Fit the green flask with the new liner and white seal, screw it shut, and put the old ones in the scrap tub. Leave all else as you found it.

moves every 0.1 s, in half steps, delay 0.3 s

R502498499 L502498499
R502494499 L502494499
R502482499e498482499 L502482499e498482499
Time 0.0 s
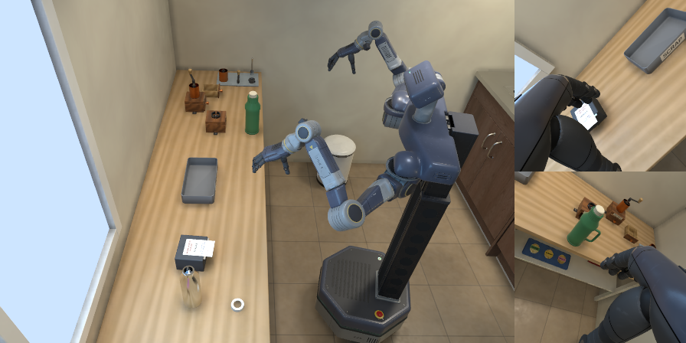C543 R612729686500600500403500522096t515488623i521606624m504606625r487607622l472604602e689734679 L524745521500600500597500477096t515512623i521394624m504394625r487393622l472396602e582737458

R502466499e500466500 L502466499e500466500
R503452497e498456501 L503452497e499456502
R503448497e496452501 L503448497e497454503
R502448499e496452501 L502450499e497454503
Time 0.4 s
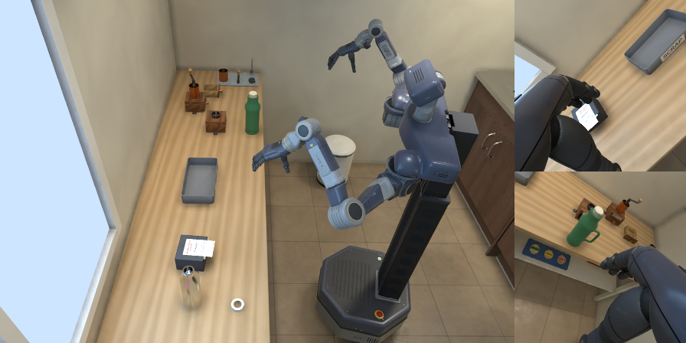C543 R612726687500600500403500522096t515488623i521606624m504606625r487607622l472604602e689733679 L524742521500600500597500477096t515512623i521394624m504394625r487393622l472396602e582736459

R502456499e498456501 L501458498e499458502
R501458498e500458500 L501458498e500458500
R501460498e500460500 L502460499e500460500
R502468499e502468501 L502468499e501466498
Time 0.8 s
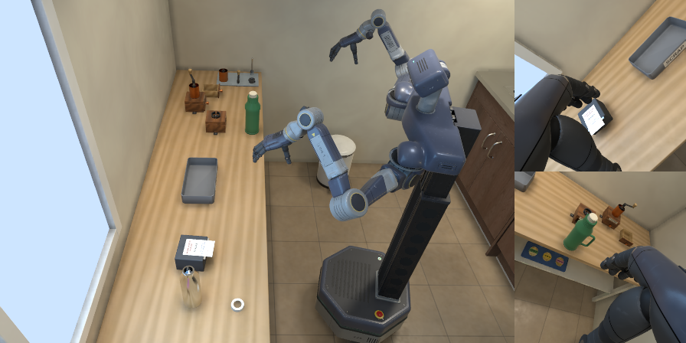C543 R612715686500600500403500522096t515488623i521606624m504606625r487607622l472604602e689722679 L524731520500600500597500477096t515512623i521394624m504394625r487393622l472396602e582725459

R505484497e502482501 L502484499e501482498
hold
hold
hold
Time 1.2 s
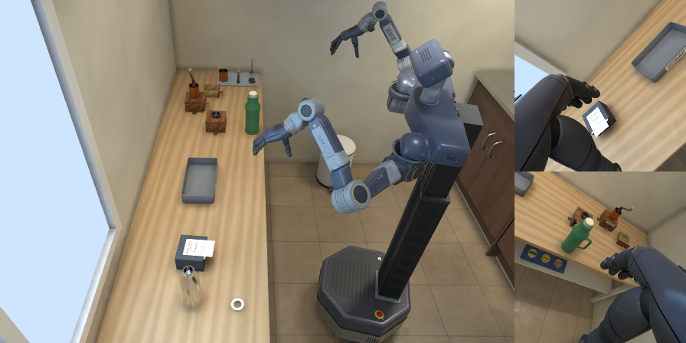C543 R612707686500600500403500522096t515488623i521606624m504606625r487607622l472604602e689714679 L524723521500600500597500477096t515512623i521394624m504394625r487393622l472396602e582717459

hold
hold
R502498499
Li501500500r500516501l500505502
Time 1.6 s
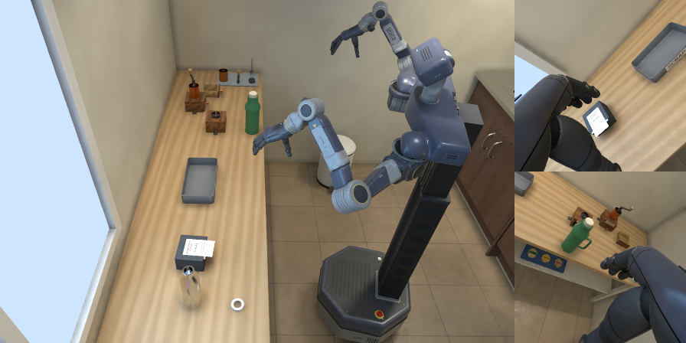C543 R612708686500600500403500522096t515488623i521606624m504606625r487607622l472604602e689713679 L524723521500600500597500477096t515512623i521394624m504394625r487393622l472396602e582716459

Li502500500m501500500r500543492l502529507
Li502500500m502500500r502562465l506558491
Lr503548448l507558463
Ll505533455
Ll501507467
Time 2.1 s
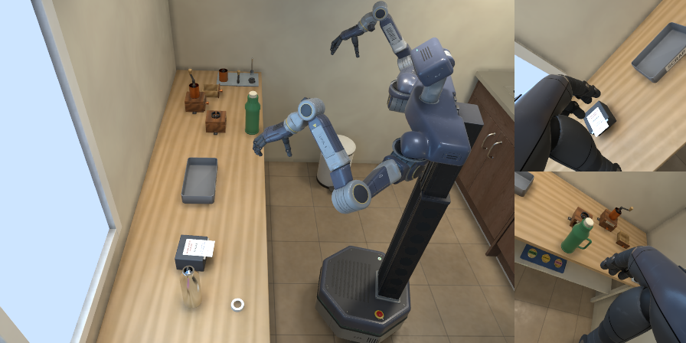C543 R612708687500600500403500522096t515488623i521606624m504606625r487607622l472604602e689713679 L524723521500600500597500477096t515512623i522395624m505394625r487425619l473415608e582716459

Lr500500495l500500489
Lr500499495l500500495
hold
Ri501500500m501500500r500484501l500495502 Lr500500498
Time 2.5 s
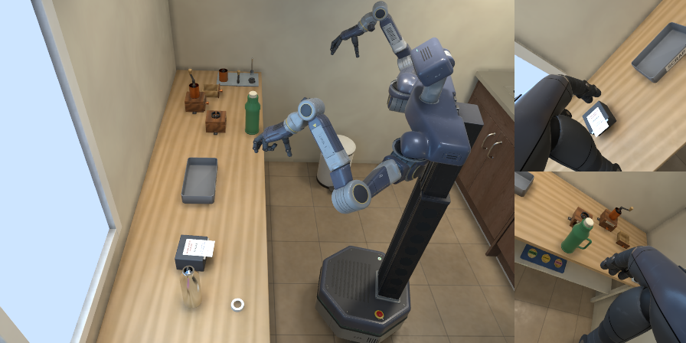C543 R612708687500600500403500522096t515488623i521606624m504606625r487607622l472604602e689713679 L524723521500600500597500477096t515512623i523394624m506394625r490461570l479461563e582716459

Ri502500500r500456492l502471507 Ll500499499
Ri502500500m502500500r502438465l506442491
Rr503453448l507442463
Rr502479458l505468455
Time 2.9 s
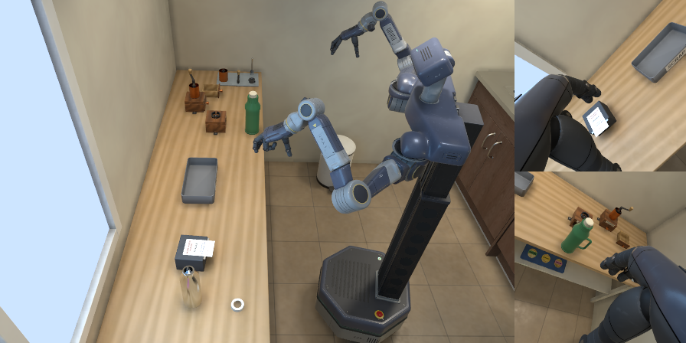C543 R612708687500600500403500522096t515488623i522605624m504606625r487597623l472600604e689713679 L524723521500600500597500477096t515512623i523394624m506394625r490460566l478462560e582716459

Rl501493467
Rl500500489
Rr500500498l501500498
Rr500500498l500500498 B504500502
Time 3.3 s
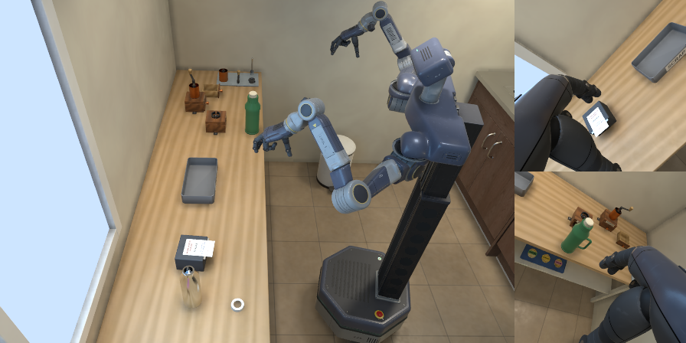C543 R612708686500600500403500522096t515488623i523606624m506606625r490540572l479538568e689713679 L524723521500600500597500477096t515512623i523394624m506394625r490460567l478461559e582716459

Rr500500498l500500498 B511502506
Rr500500498l500500498 B520503510
B529504515
Rr500501499 B538505519
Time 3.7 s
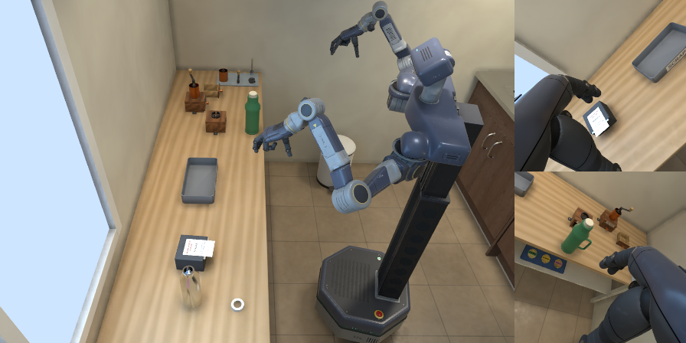C543 R611707686500600500402500522096t515488623i523606624m506606625r490540568l479539561e689713679 L524723520500600500598500478096t515512623i523394624m506394625r490460567l478461559e582716459

Rr500501499 B544507522
B549508524
B552508526
B553508527
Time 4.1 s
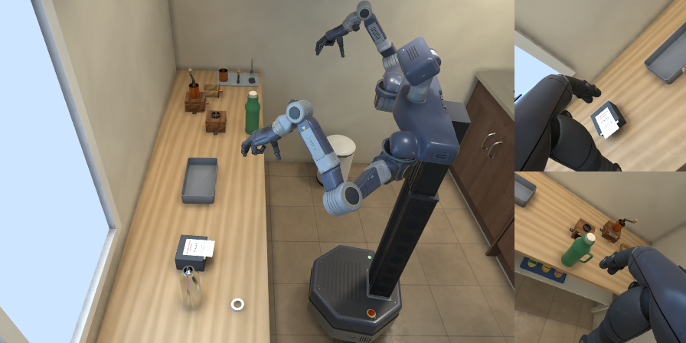C543 R590708684500600500401500517096t515488623i523606624m506606625r490540567l479539560e671713681 L511723514500600500598500483096t515512623i523394624m506394625r490460567l478461559e574716456

B553508528
B552508527
B549508525
B544507522
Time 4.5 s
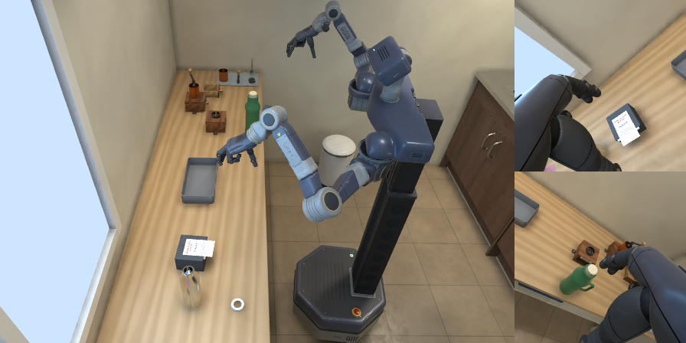C543 R556708679500600500400500509096t515488623i523606624m506606625r490540566l479539560e638713682 L491723502500600500600500491096t515512623i523394624m506394625r490460567l478461559e559716450

B538506520
B531504516
B523503512
B514502507
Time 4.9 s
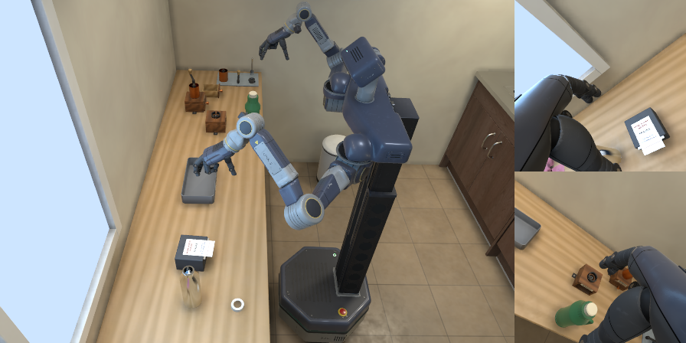C543 R525708671501600500400501501096t515488623i523606624m506606625r490540566l479539560e606713680 L473723490501600500600499498096t515512623i523394624m506394625r490460567l478461559e546716442

hold
hold
hold
hold
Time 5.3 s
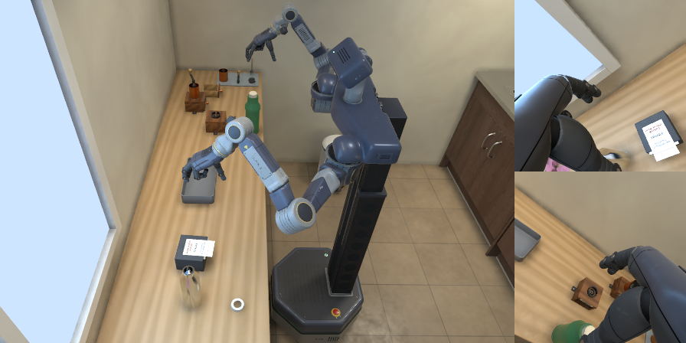C543 R513708667501600500400501498096t515488623i523606624m506606625r490540566l479539560e591713678 L467723484500600500600500501096t515512623i523394624m506394625r490460567l478461559e539716438

hold
hold
hold
hold
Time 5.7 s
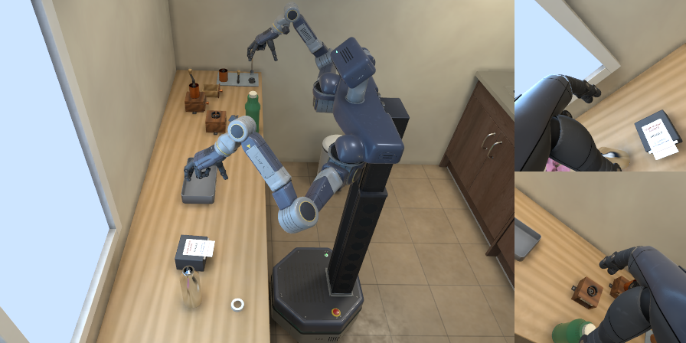C543 R514707667500600500400500498096t515488623i523606624m506606625r490540566l479539560e591713678 L468723485500600500600500501096t515512623i523394624m506394625r490460567l478461559e539716438

hold
R504510507500502500500t500505501i500492501m500495500 L504498499
R498526516500504500500t500512501i500486501m500488500
R493548533500506500500t500508501i501493501m500488500
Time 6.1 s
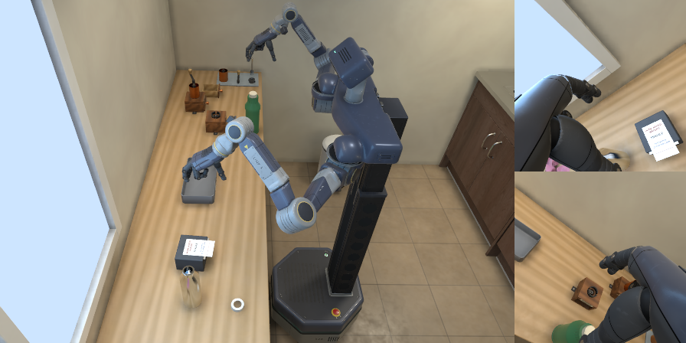C543 R513708667500600500400500498096t515488623i523606624m506606625r490540566l479539560e590713678 L467723485500600500600500501096t515512623i523394624m506394625r490460567l478461559e539716438

R489566547500508500500t500506500i501496500m500495500
R489580555500510500500i501500500e520554497
R491586560502510501500t500511501i500494500m500496500r500500499l500500499
R491586562501512502500t500503500i500498500m500497500l500501500
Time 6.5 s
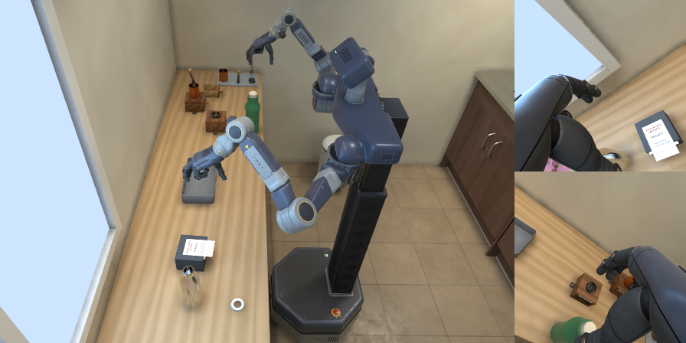C543 R512716672500600500400501502082t515498624i524595626m506595625r490540566l479539560e591718678 L467723485500600500600500501096t515512623i523394624m506394625r490460567l478461559e539716439

R489586561499512502500t500512501i499495501m500494500r500500499l500500499
R489588561502512501500t500497500i500501500m500499500r500500501l501500500e505550491
R489588559502512501500e505542491
R490582556502510501500t500494499e503538490
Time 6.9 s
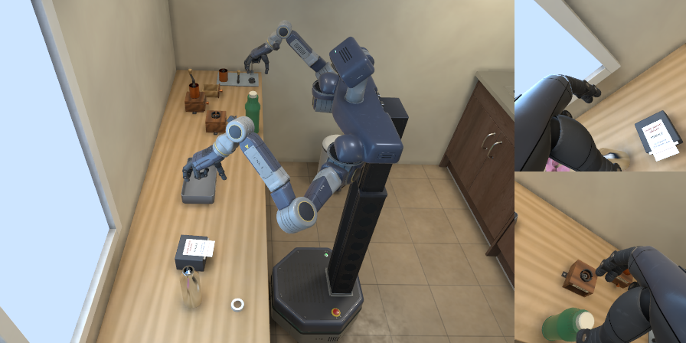C543 R509735686500600499401500511072t515504625i524591626m506592625r490540566l478539559e594730677 L467723485500600500600500501096t515512623i523394624m506394625r490460567l478461559e539716438

R492572552502510501500m500501500
R494552536
R496530520500504500500
R500512508
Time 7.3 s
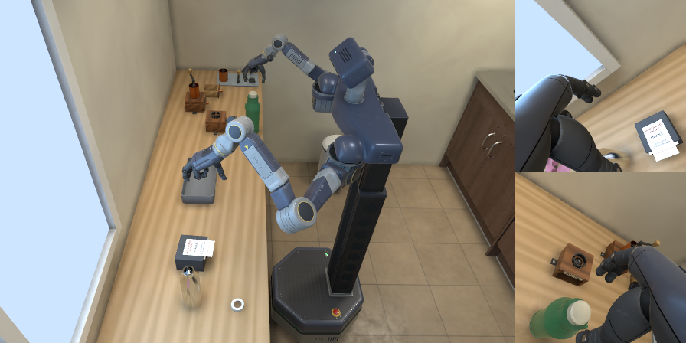C543 R506754699500600500402500519074t515502625i524592626m506591625r490540567l479539559e595740675 L467723485500600500600500501096t515512623i523394624m506394625r490460567l478461559e539716439

hold
hold
hold
hold
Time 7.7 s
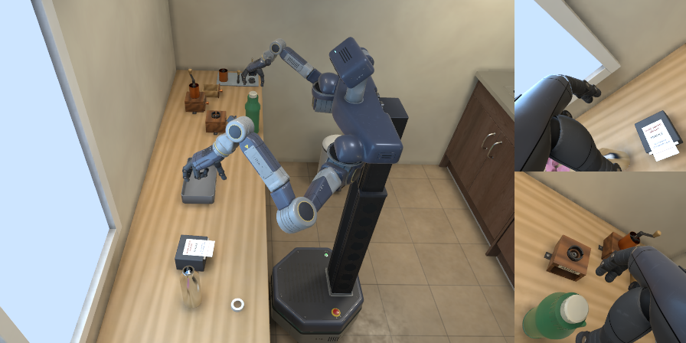C543 R505760704501600500402501521075t515502624i524592626m506592625r490540567l479539559e594744674 L467723485500600500600500501096t515512623i523394624m506394625r490460567l478461559e539716439

hold
R503496497
hold
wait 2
R502510499
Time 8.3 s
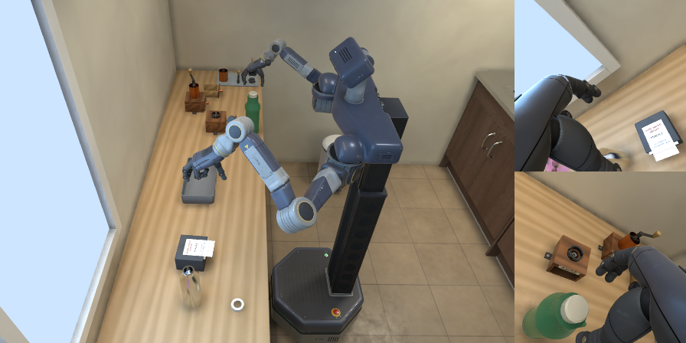C543 R505760703500600500402500521075t515502624i524592626m506592625r490540567l479539559e594744674 L467723485500600500600500501096t515512623i523394624m506394625r490460567l478461559e539716439

R502524499
R502542501
R502556501
R502558499e508530486
R502550499e508524488
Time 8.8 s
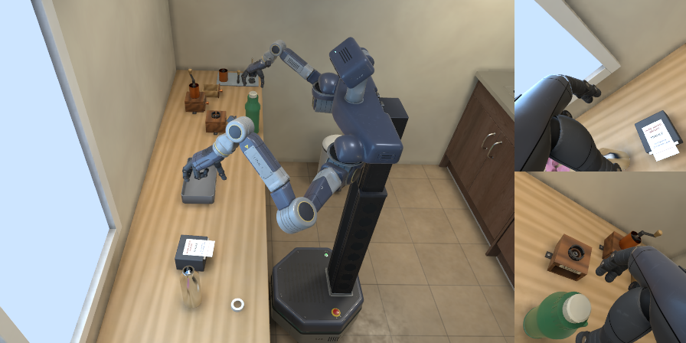C543 R505763703500600500402500521075t515502624i524592626m506592625r490540567l479539559e595746674 L467723485500600500600500501096t515512623i523394624m506394625r490460567l478461559e539716439

R502546499e506524487
R502542499
R502530499
R502516499
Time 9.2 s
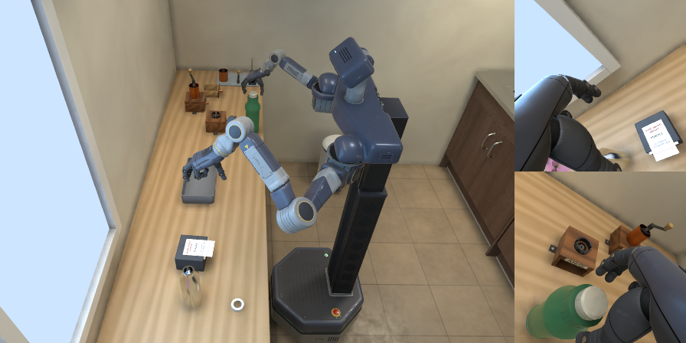C543 R505775704500600500402500521075t515502624i524592626m506592625r490540567l479539559e596753671 L467723485500600500600500501096t515512623i523394624m506394625r490460567l478461559e539716439

R502506499
hold
hold
R502498499499502502500t500505500i500497500m500496500 L505514504506502500500t500499500i501501500m500501500
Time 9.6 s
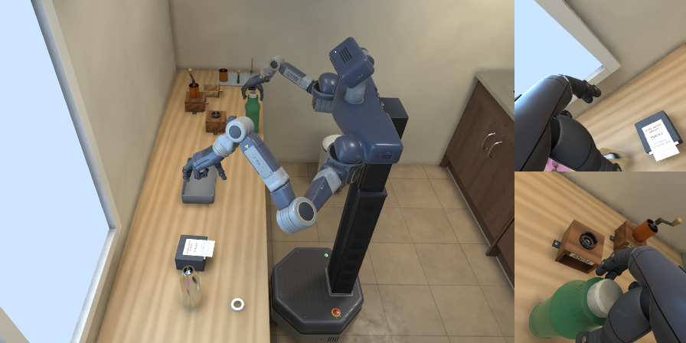C543 R505782704500600500402500521075t515502624i524592626m506592625r490540567l479539559e597756669 L467723485500600500600500501096t515512623i523394624m506394625r490460567l478461559e539716439

Rt500506500i500496500m500495500 L509532513515504498500
R502498499500504500500t500506500m500495500 L512560522528506496500
Rt500505500i500496500m500495500 L515586533539508494500
R501498496502502501500t500505500i500496500m500495500 L518602538546510492500e534618499
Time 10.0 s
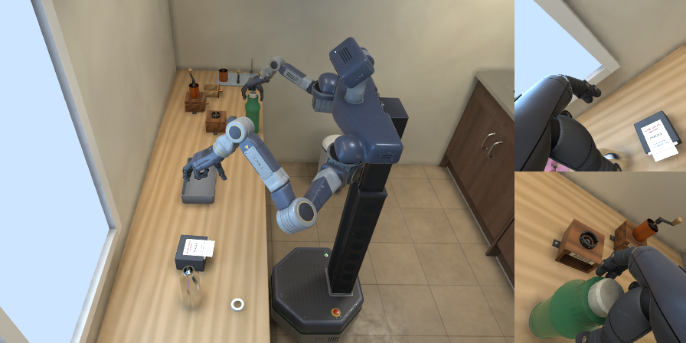C543 R505782704500600500402500522074t515502624i524591626m506591625r490540567l479539559e597757668 L467724485500600502600500501096t515512623i523395624m506394625r490460567l478461559e539718438

R501498498502504501500t500505500i500496500m500495500 L520606541550510493500e543624510
R502498499500504500500t500505500i500496500m500495500 L521608543550510493500e549630524
Rt500504500i500496500m500495500 L520608545550510493500e554628538
R502498499500502500500t500499500i500495500m501500500 L520610545550510493500e558620552
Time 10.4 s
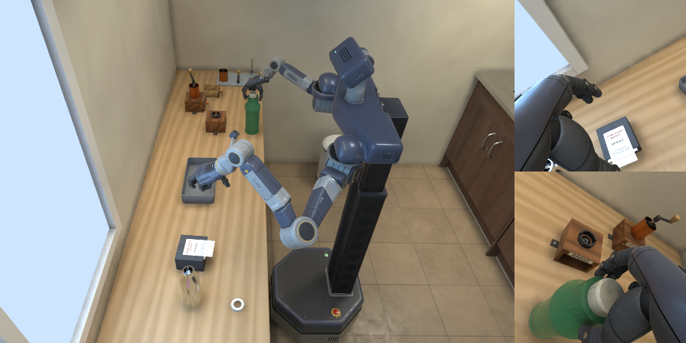C543 R505782704500600500403500524060t515510624i524586626m506584625r490540567l479539559e597757668 L470742494506596528600496494096t515511623i524396624m506395625r490460567l478461559e544738437

R502498499500504500500i500495500 L518612545548512493500e559610563
R502498499500504500500t500506500i500497500m500496499r500500499 L518612545548512493500e556594572
R502500499500504500500t502524496i499491498m499488497r500500497l500500498 L518612545548510493500e551580577
Rt503538490i498484497m499482495 L518608545548510493500e541564574
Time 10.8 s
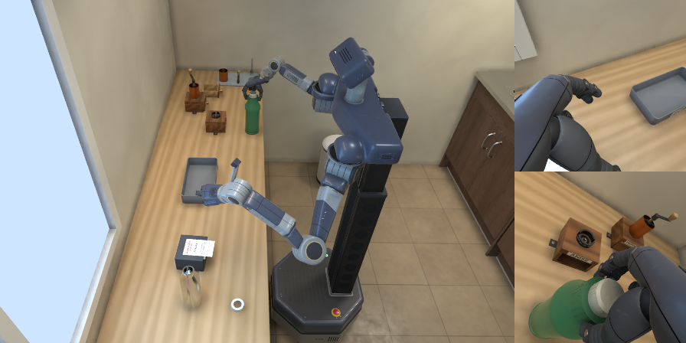C543 R505782704500600500404500526055t515512624i524581626m506581626r490540567l479539559e597757668 L475765505514578561599495484096t515511623i524395624m506395625r490460567l478461559e556766445

R502498499500504500500t504542487i498480496m499480494r500500497l501500497 L519598543543508494500e528546564
Rt504542487i498478496m500477494r500500497 L514572531530506496500
R502496499r500500497l501501497 L508546517519504499500
R502482499r500500497 L505520505
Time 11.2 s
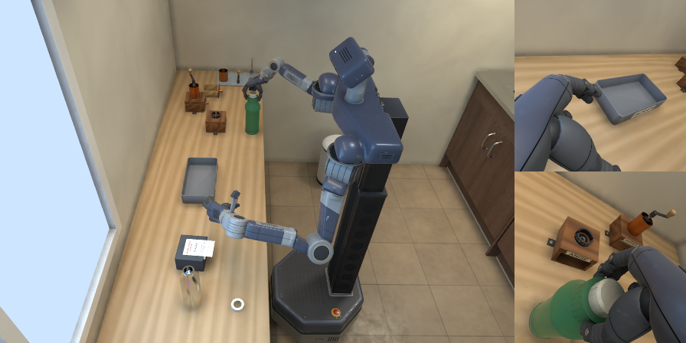C543 R505783703500600500404500529051t515514624i524580625m506580625r490540564l479539558e597757668 L478789516523549584597497474096t515511623i524395624m506395625r490460567l478461559e567784462

R502464499500496500500r500500497l500500498 L504504501
R502432499499494502500l500500498 L502498499500500500500
R503404497501494502500r500501497l500500498e492448527
R503388497502494501500e487436530
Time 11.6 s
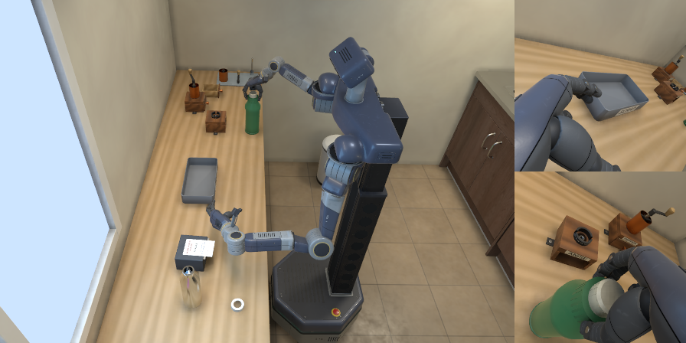C543 R505782704501600500405501530050t515514624i525579625m506580625r490540561l479540555e597757668 L480800522527534590596500471096t515511623i524395624m506395625r490460567l478461559e569788469

R501388496500494500500e482432528
R500394492500494500500r500501499l500501499e481434524
R501402482500494500500e485446517
R498428456e491464510
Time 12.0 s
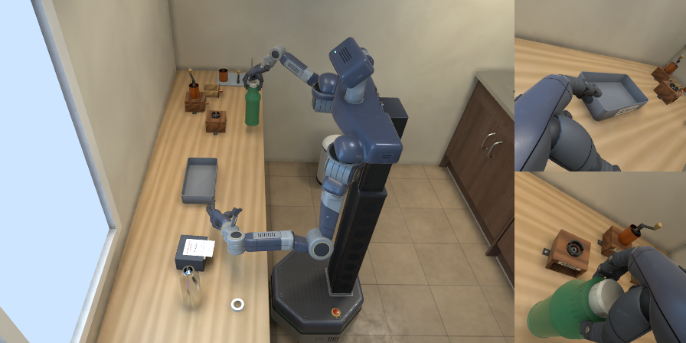C543 R505764704500600500403500526050t515514624i525579625m506580626r490541558l479540552e595747673 L480800522527534590596500471096t515511623i524395624m506395625r490460567l478461559e569788469

R495458428r499501499l500501499e499482504
R493482407500502500500
R492498396
R489508391500502500500e494510500 L503500497
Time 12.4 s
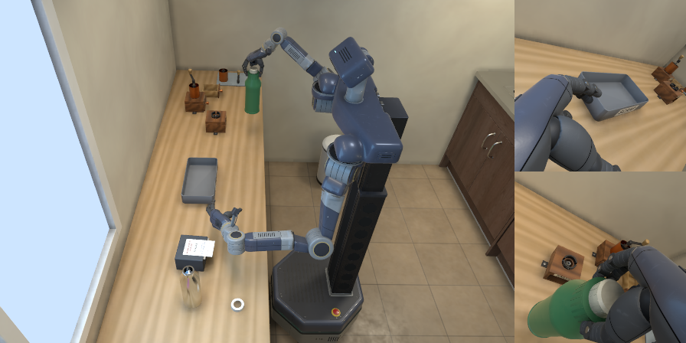C543 R504744699500600500402500522050t515514624i525579625m506580626r490541557l479541551e592735677 L480800522527534590596500471096t515511623i524395624m506395625r490460567l478461559e569788469

R489510391e485502502
R491510393500502500500e480500503
R491510393e472496504
R491510391498502499500e461492506
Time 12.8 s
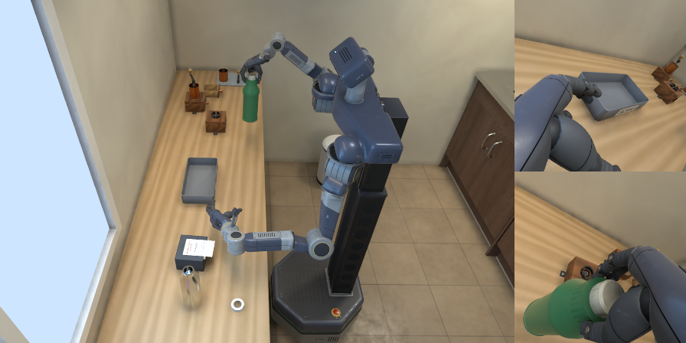C543 R502744678500600500403500523050t515514624i525579625m506580626r490542556l478542551e592737677 L480800522527534590596500471096t515511623i524395624m506395625r490460567l478461559e569788469

R491508391498502499500e448488506
R491508391500502500500e438482505
R489510391500502500500e425478501
R491510393500504500500e414474496
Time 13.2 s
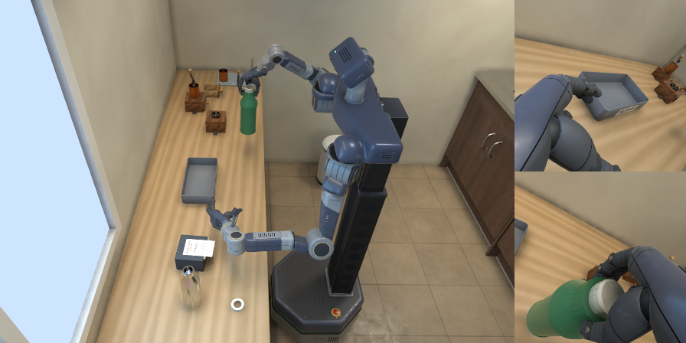C543 R500747654500600500403500525050t515514624i525579625m506580626r490542556l478542551e586736677 L480800522527534590596500471096t515511623i524395624m506395625r490460567l478461559e569788469

R491510393e405474490
R491510393e398470479
R491508391498502501500e397450469
R491508391e395440460
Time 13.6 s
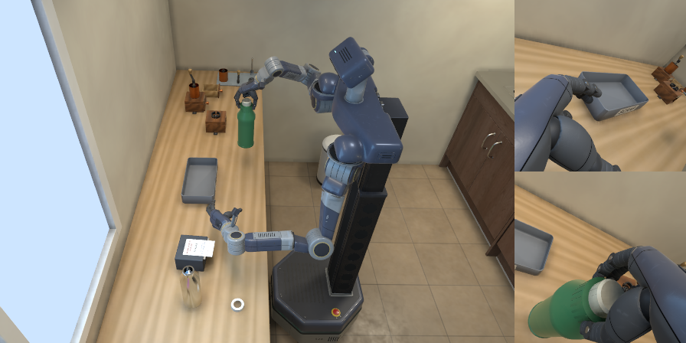C543 R497750630500600501404500527050t515514624i525579625m506580626r490542556l478542551e570731677 L480800522527534590596500471096t515511623i524395624m506395625r490460567l478461559e569788469

R491510393500502500500e397432446
R491510393500502500500e399434432
R491508393e403454418
R491510393498502499500e412454406
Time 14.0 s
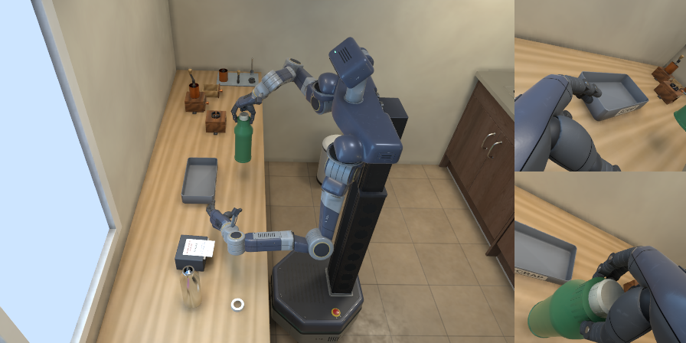C543 R495753607500600500404500528050t515514624i525579625m506580626r490542556l478542551e547722671 L480800522527534590596500471096t515511623i524395624m506395625r490460567l478461559e569788469

R491510393498504499500e421460398
R491508393e429480392
R493510394499502502500e437500393
R493514400e450504397
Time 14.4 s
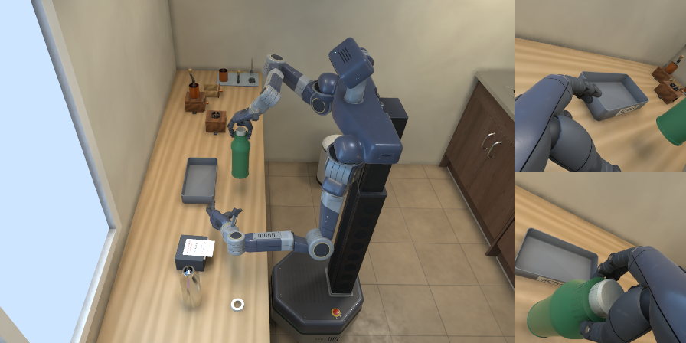C543 R492757583500600500404500529050t515514624i525579625m506580626r490542556l478542551e526709653 L480800522527534590596500471096t515511623i524395624m506395625r490460567l478461559e569788469

R493522409500502500500e462512408
R495544436e474528430
R500562465e485534458
R501556488498500501500e493532481
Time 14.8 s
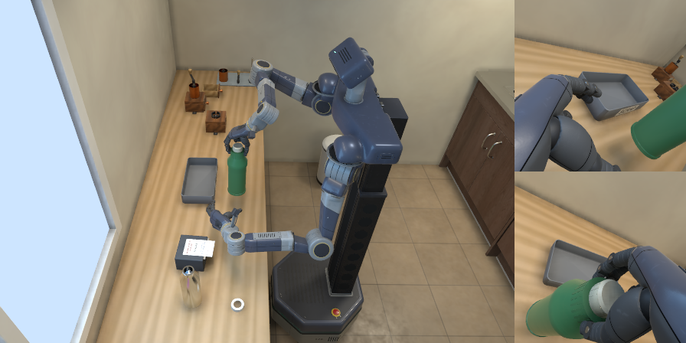C543 R490760560500600500405500531050t515514624i525579625m506580626r490542556l478542551e512707630 L480800521527534590596500471096t515511623i524395624m506395625r490460567l478461559e569788469

R502538501e498522493
R503518503e499510502
Re501500498
hold
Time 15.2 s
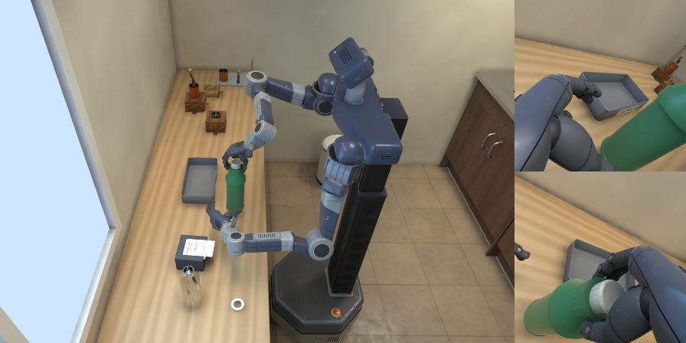C543 R489772550500600500405500532050t515514624i525579625m506580626r490542556l478542551e508714619 L480800521527534590596500471096t515511623i524395624m506395625r490460567l478461559e569788469

hold
hold
R503496505500502500500
L503498503
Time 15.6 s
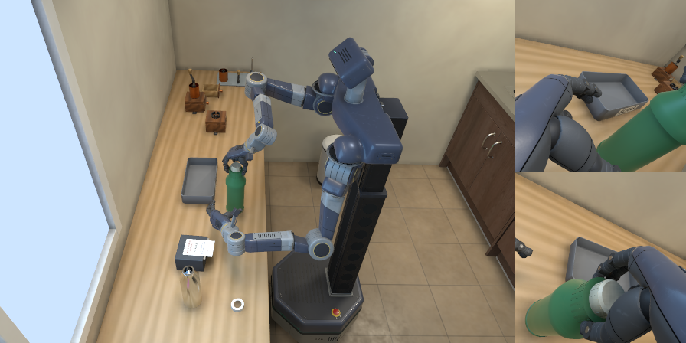C543 R489775550500600500405500532050t515514624i525579625m506580626r490542556l478542551e508715619 L480800521527534590596500471096t515511623i524395624m506395625r490460567l478461559e569788469

L505496504
hold
hold
hold
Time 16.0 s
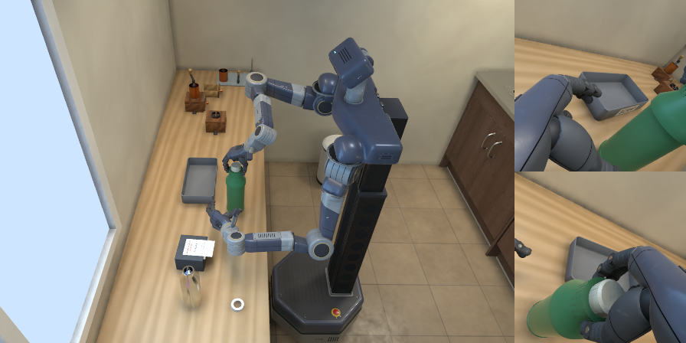C543 R489775550500600500406500533050t515514624i525579625m506580626r490542556l478542551e508715619 L480800521527534590596500471096t515511623i524395624m506395625r490460567l478461559e569788469

hold
hold
hold
R502508501502500499500 L505502512
